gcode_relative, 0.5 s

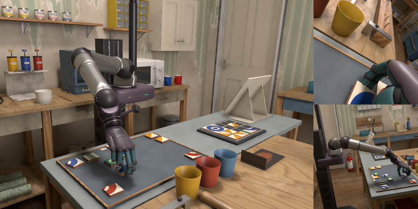R 625 -406 906, 1 0 -100, 98 -18 1, 43, tips 15 18 124, 24 75 125, 6 75 125, -10 40 59, -21 40 54. Base. Camera 1239 -850 1311, -71 66 -24, 68 73 3

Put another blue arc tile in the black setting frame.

G91 G1 X10.6 Y143.3 Z4.8 A1.3 B0.4 C1.6 S27.7
M100 (thumb) -0.9 -0.4 -0.1
M100 (ring) -0.9 1.7 -2.1
M100 (little) -0.4 1.5 -2.0
